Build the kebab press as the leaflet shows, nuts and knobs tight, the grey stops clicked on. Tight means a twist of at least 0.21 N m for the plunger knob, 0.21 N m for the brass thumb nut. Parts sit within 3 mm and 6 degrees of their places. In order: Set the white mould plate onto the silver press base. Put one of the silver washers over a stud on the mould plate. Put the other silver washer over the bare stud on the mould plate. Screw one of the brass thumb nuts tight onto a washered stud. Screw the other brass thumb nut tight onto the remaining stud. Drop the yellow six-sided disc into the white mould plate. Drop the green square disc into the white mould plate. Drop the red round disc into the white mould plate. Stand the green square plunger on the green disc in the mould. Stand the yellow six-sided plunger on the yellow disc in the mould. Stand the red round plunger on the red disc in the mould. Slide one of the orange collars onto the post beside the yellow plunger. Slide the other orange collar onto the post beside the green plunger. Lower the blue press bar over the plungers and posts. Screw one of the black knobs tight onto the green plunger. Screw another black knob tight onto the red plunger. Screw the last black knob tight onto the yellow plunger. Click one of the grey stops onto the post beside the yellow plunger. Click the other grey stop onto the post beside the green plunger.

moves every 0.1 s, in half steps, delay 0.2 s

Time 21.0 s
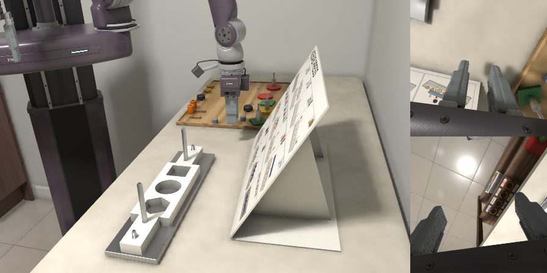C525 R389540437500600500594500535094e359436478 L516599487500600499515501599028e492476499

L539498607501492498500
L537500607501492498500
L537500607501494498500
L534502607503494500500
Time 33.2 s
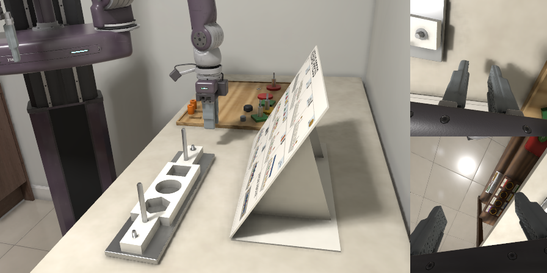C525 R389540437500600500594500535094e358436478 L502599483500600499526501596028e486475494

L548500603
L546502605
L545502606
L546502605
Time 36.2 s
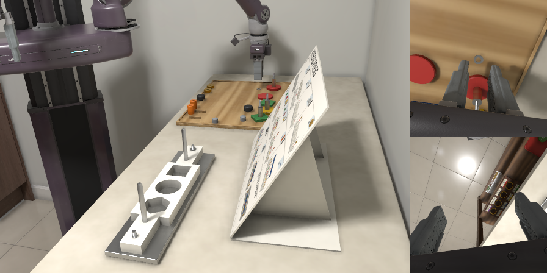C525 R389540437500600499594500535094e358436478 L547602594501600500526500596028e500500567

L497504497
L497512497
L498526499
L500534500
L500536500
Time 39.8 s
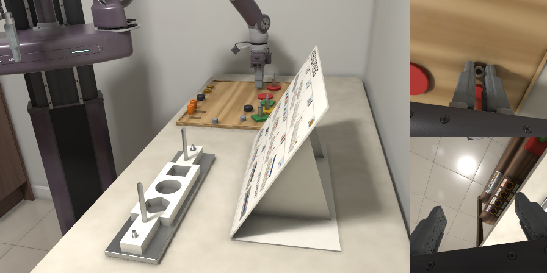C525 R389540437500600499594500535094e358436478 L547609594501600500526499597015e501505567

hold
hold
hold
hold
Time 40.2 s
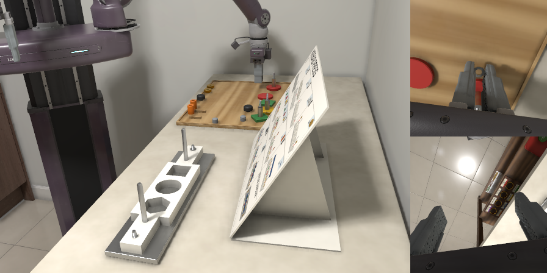C525 R389540437500600499594500535094e358436478 L547606594501600500526500597015e501503567

hold
hold
B503497500
B513489498
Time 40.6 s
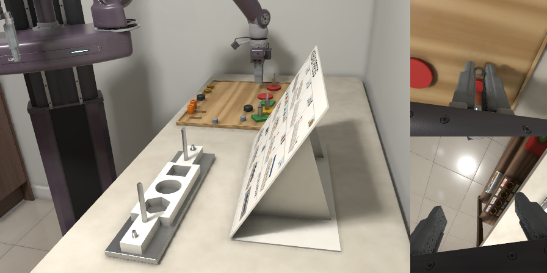C525 R389540437500600499594500535094e358436478 L547606594501600500526500597015e501503567

B526480497
B535473496
B537471496
B532474496
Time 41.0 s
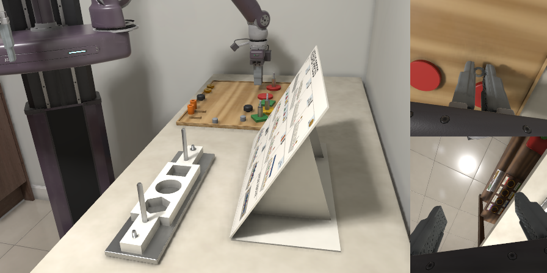C525 R387539433500600499594500534094e356436472 L545607589501600499527501596015e499502560

B520484498
hold
hold
hold
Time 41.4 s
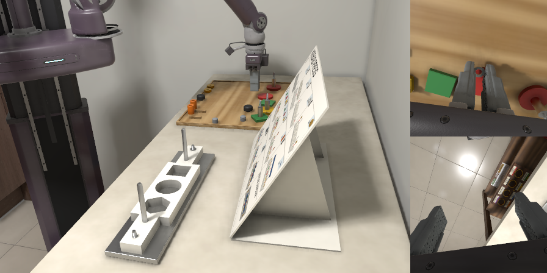C525 R380541412501600500594499533094e350436457 L540605568501600501528499596015e494503543

hold
hold
hold
hold
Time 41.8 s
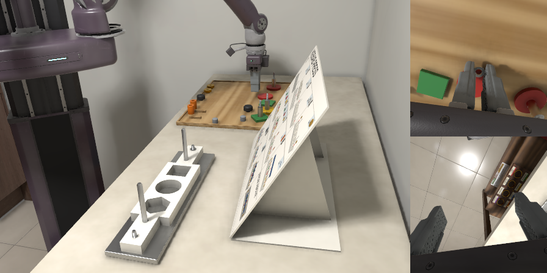C525 R381540417500600499594500534094e351436457 L541607571501600499527500596015e494503544

hold
hold
hold
L494494489
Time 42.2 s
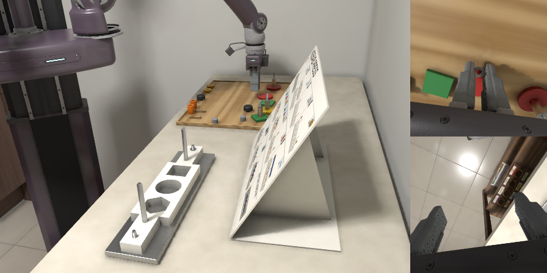C525 R380540415500600500594500533094e351436457 L540606570501600500528500596015e494503543

L489488477
L482482460
L475480443
L467478423
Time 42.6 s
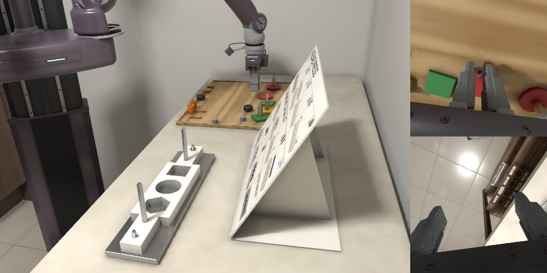C525 R381540415500600499594500533094e350436457 L540605568501600500528499596015e494501542

L460474403
L453472390
L450472381
L448474380
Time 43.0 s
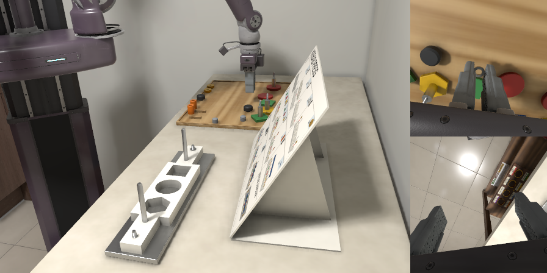C525 R381540415500600499594500533094e351436457 L533601553501600501527499596015e493489534

L447474379
L448476377
L450476378
L450478378
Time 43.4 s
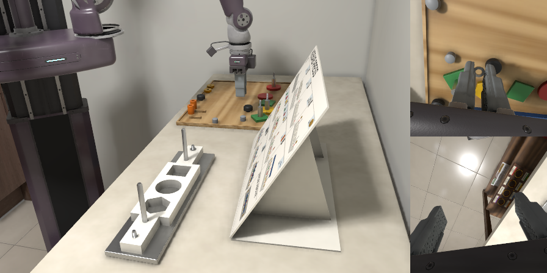C525 R381540415500600499594500533094e351436457 L523596528502600501527499596015e490477520

L448478377
L447478379
L448478380
L448480377
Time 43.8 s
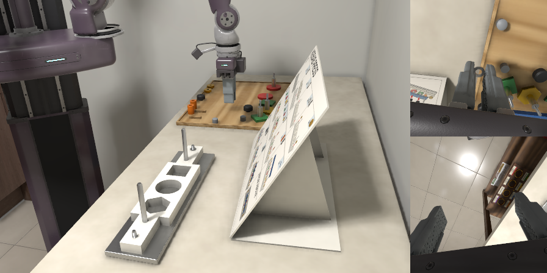C525 R381540415500600499594500533094e351436457 L513591502501600501527499596015e485469503

L450482378
L450482378
L448482377
L448482377499498502500
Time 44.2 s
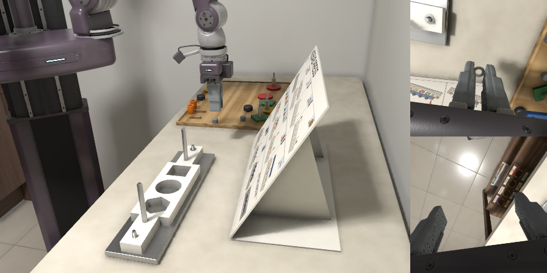C525 R381540415500600499594500533094e351436457 L503587477501600501527499596015e478465486

L450484376
L450486376
L448486377
L450486376
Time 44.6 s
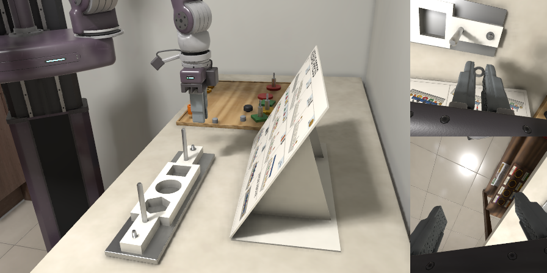C525 R381540415500600499594500533094e351436457 L493584451501600501527499596015e469464470

L448488377
L447490376
L448492374
L450496376
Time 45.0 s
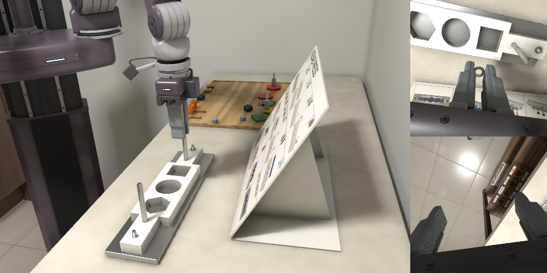C525 R381540415500600499594500533094e351436457 L482582426501600501527499596015e460466457

L450500376
L450506376
L453516381
L462542407
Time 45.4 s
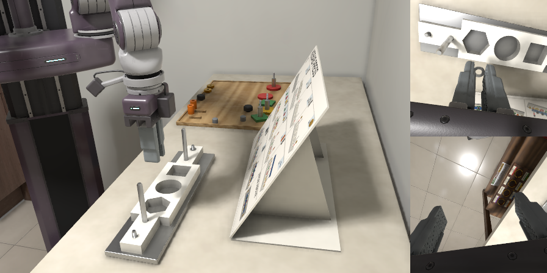C525 R380540415500600499594500533094e351436457 L472581400501600501527499596015e453474444

L475566441
L488574471
L497568492
L500550500
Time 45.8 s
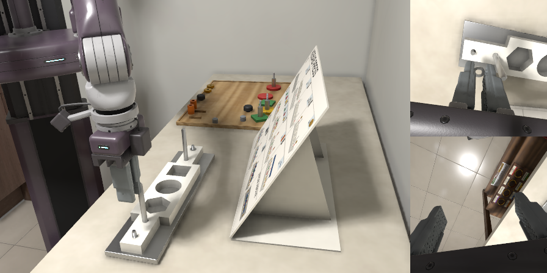C525 R380540415500600499594500533094e350436457 L464589381500600501527499596015e448490433

L502532501
L500514500
hold
hold
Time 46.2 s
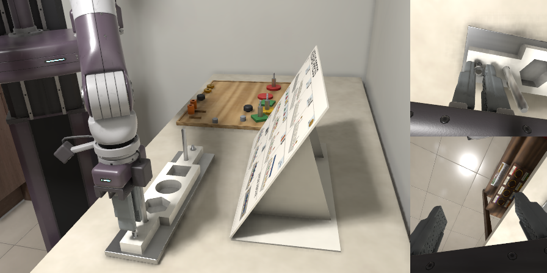C525 R380540415500600499594500533094e350436457 L463601379500600500527500596015e449499431

hold
hold
L500498503
L500498506
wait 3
